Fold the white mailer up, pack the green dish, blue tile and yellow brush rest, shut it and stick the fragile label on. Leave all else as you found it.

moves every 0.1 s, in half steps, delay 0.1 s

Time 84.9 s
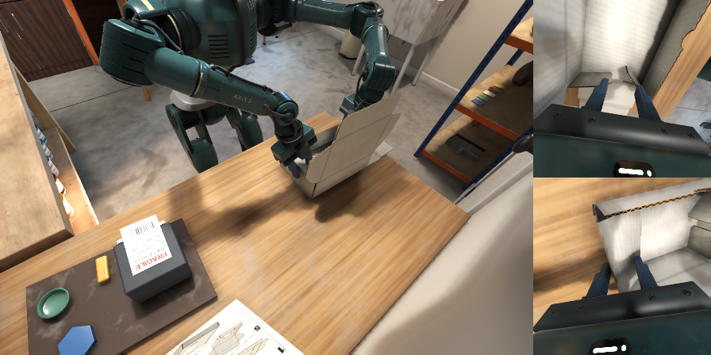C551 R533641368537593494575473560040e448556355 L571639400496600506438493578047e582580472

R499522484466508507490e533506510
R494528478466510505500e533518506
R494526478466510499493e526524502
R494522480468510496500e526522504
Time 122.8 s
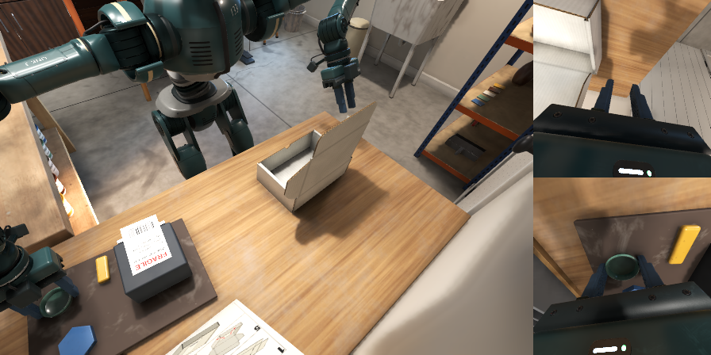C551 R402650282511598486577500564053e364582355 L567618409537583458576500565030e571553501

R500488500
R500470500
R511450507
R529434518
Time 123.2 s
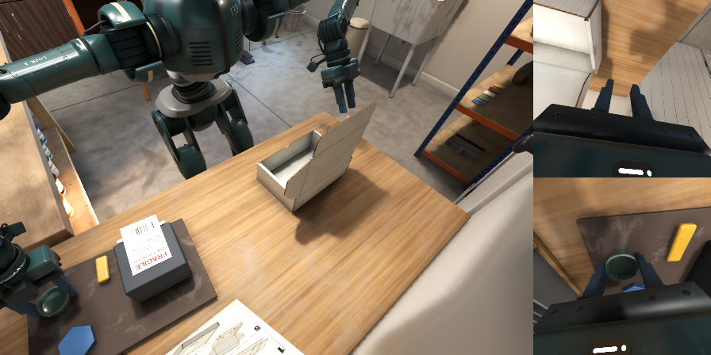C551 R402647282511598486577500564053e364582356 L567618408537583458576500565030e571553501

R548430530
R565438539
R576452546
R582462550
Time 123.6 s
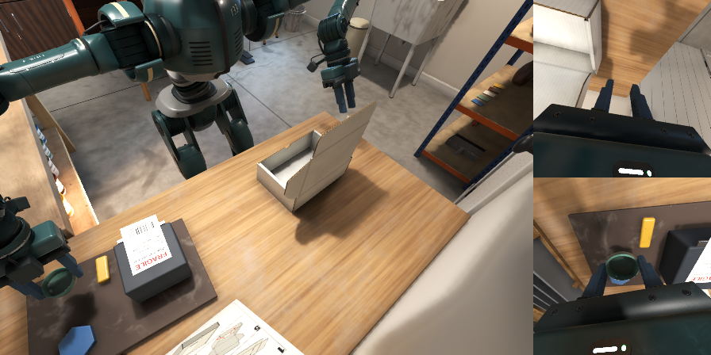C551 R412633288511598486577500564053e363581357 L567618409537583458576500565030e571553501

R586474552
R588486553
R588494553e529478480
R588498553e534470477
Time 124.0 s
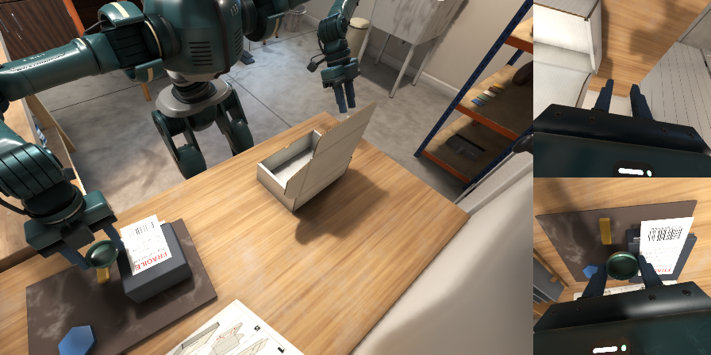C551 R431627300511599486577501564053e367579353 L567618409537583458576500565030e571553501

R588500553
R588500555500498498500
R590500555
R588500553
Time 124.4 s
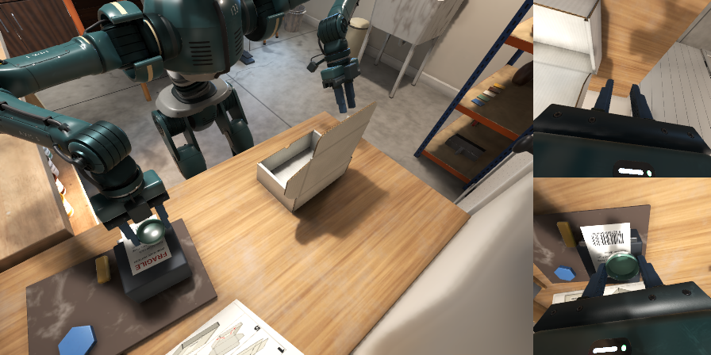C551 R450626312511599487577500564053e376573348 L567618409537583458576500565030e571553501

R588500553
R588502555e572472476
R588500555e577470480
R588498555500500498500e581474484
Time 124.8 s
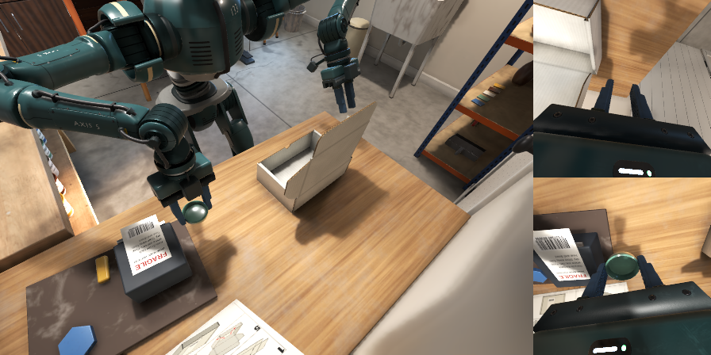C551 R470626324510599487576501564053e391567342 L567618409537583458576500565030e571553501

R588500555e585478487
R588500555e592480493
R588500555
R588500555
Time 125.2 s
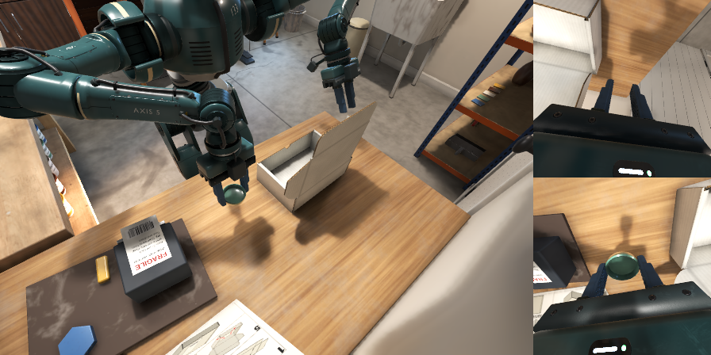C551 R489626336510599487577501564053e410562339 L567618408537583458576500565030e571553501

R588500555500498498500
R588500555e594492517
R586502556e592492523
R586502556e588498527
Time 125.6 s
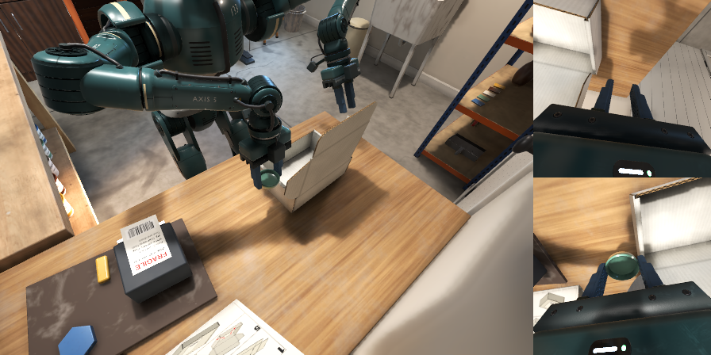C551 R509626348511598486576501565053e432560341 L567618409537583458576500565030e571553501

R586508556e589506533
R584518554e587514537
R572522547e571516535
R553518534502500498500e552514528
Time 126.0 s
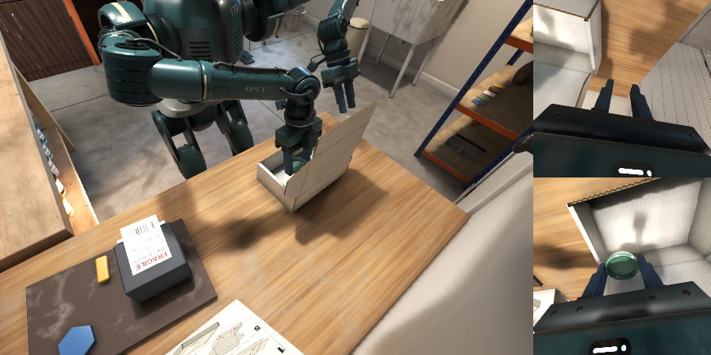C551 R529628361510599486576501565053e452562349 L567618409537583458576500565030e571553501

R532512520
hold
R502500500
hold
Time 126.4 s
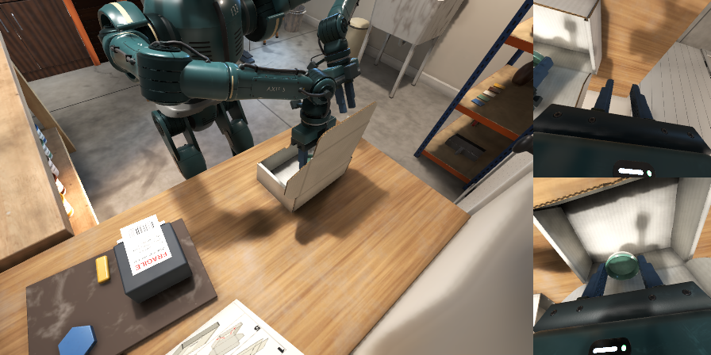C551 R536631365511599487576500565053e460564353 L567618409537583458576500565030e571553501

hold
R500516500
R500534500
R500556500
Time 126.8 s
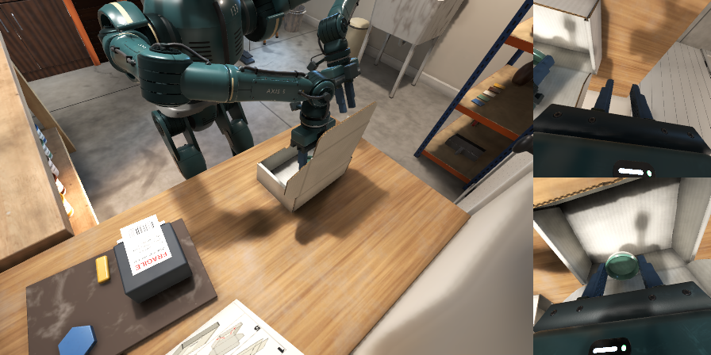C551 R536634365511599487576500565053e460564353 L567618409537583457576500565030e571553501

R500570500
R498566502
R500550500e506520502
R500536500
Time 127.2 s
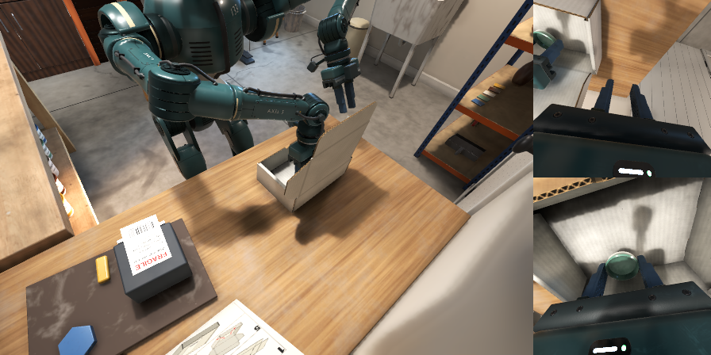C551 R536647365511599487576500565053e462572352 L567618409537583458576500565030e571553501

R500526502500500500513
R498514500
R500504500
hold
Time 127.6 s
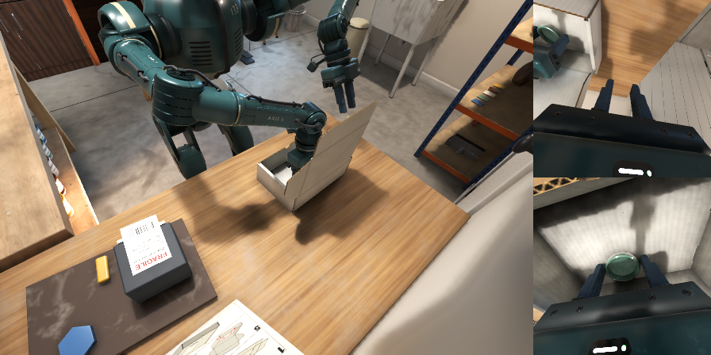C551 R536652365511599487576500565066e463575353 L567618409537583458576500565030e571553501

R500500500
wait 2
R498478498
R494454498
R490428499
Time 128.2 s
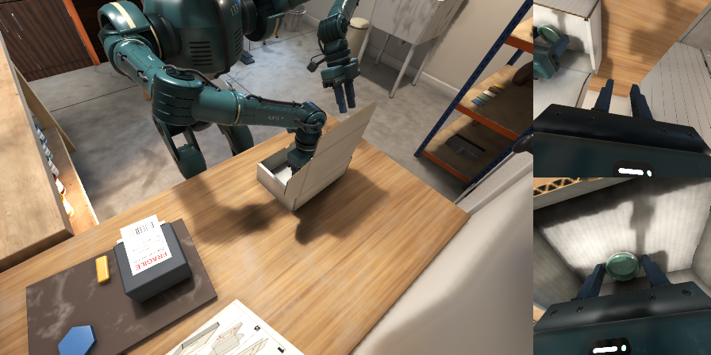C551 R536650365511599487576500565066e462574353 L567618409537583458576500565030e571553501

R486408497e475446494
R473406484e463444489
R458418471500500500503e450454482
R440452450
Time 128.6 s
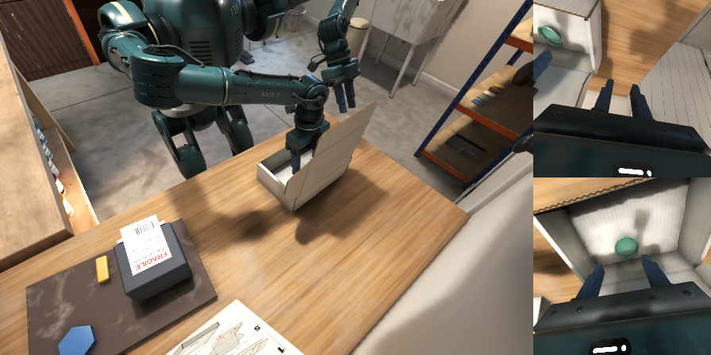C551 R532632364512598487576500565066e456563350 L567618409537583457576500565030e571553501

R425480438500502502500
R419496432
R421500432e412498473
R420500430500502500500
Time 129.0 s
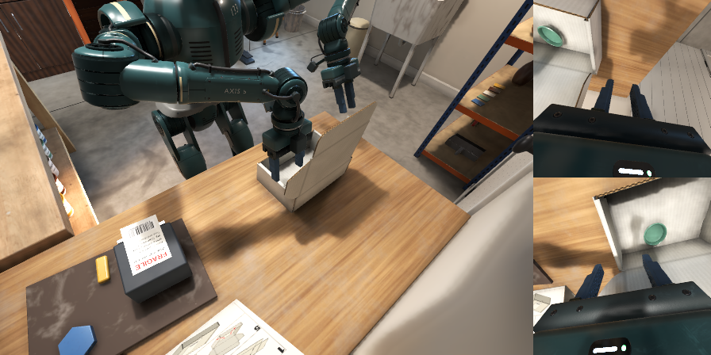C551 R517625351511599487577500564069e439560343 L567618409537583457576500565030e571553501

R418500430500502500503
R416502430498502502500
R419500432e417508494
R419500432500502502500e420506500
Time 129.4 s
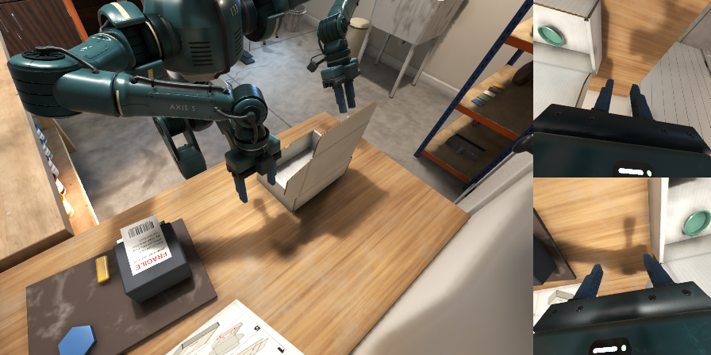C551 R499625336511598487577500563072e419562339 L567618408537583457576500565030e571553501

R419500432500502502503
R418500430
R418500430500502500500
R419500432
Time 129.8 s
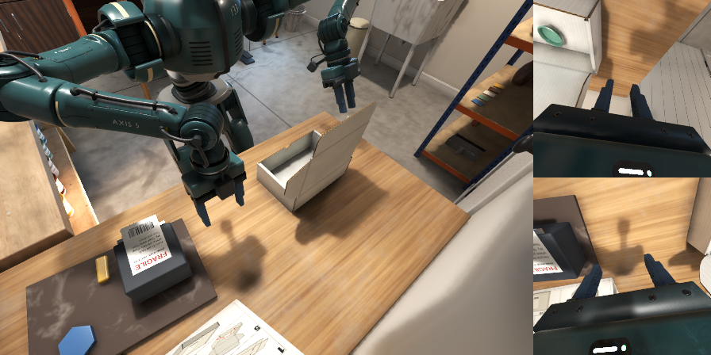C551 R480625321511599487578500563075e401565339 L567618409537583457576500565030e571553501

R419500432500502502500e443512514
R419500432
R419500432500502500504
R419500432500504500500
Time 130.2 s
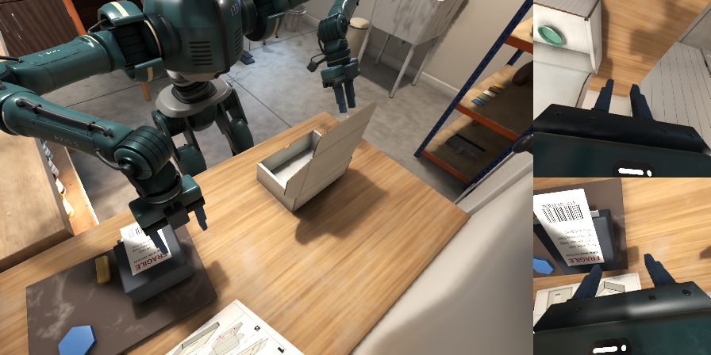C551 R462625306511599487579500562075e388569342 L567618409537583457576500565030e571553501

R419500432
R421500434
R419502432498502502500e485502507
R419506432
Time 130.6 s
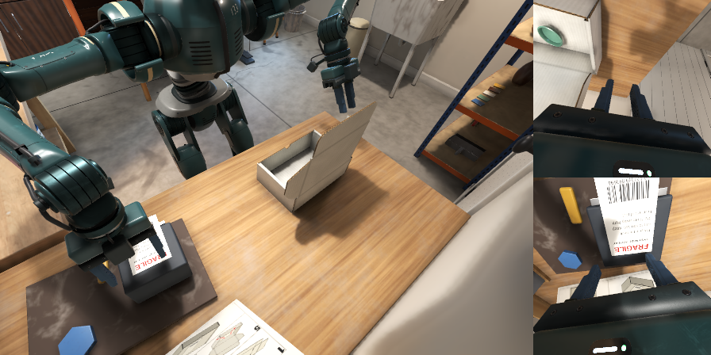C551 R444625291511598487580499561079e381573345 L567618409537583457576500565030e571553501

R421512434500502500503
R423524436
R427530439
R442526452
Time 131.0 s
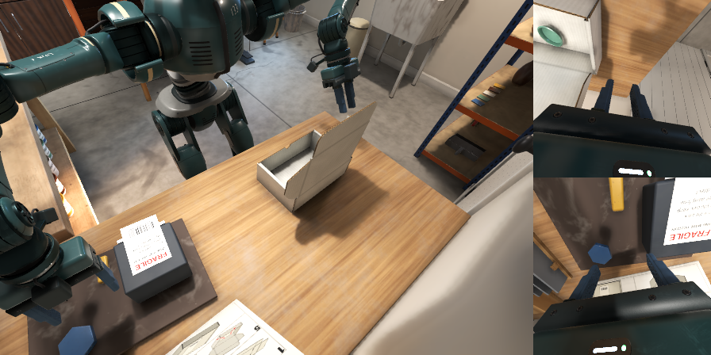C551 R426629276511599487580499559082e380574345 L567618409537583457576500565030e571553501

R462518469
R483510483
hold
hold
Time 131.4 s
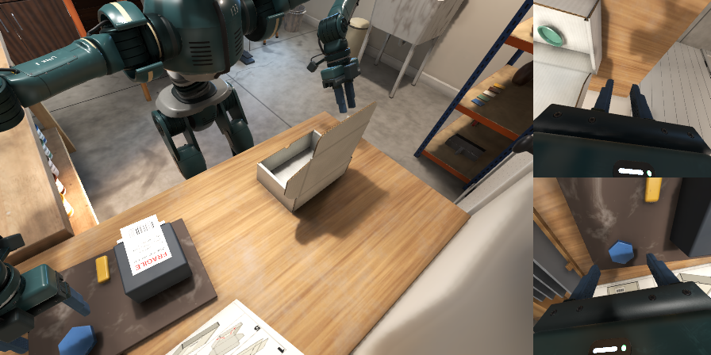C551 R417633268511598486580499559082e382575344 L567618409537583457576500565030e571553501

hold
R502512496
R506528494500498500497
R507542491
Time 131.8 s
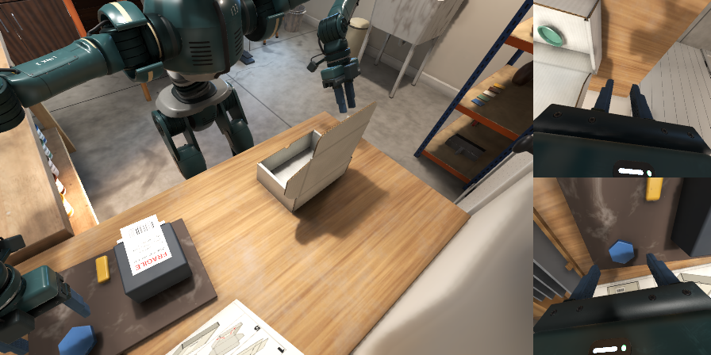C551 R417634268511598486580500559082e382576344 L567618409537583457576500565030e571553501

R509550489e521508490
R507548491
R506542494
R504536496
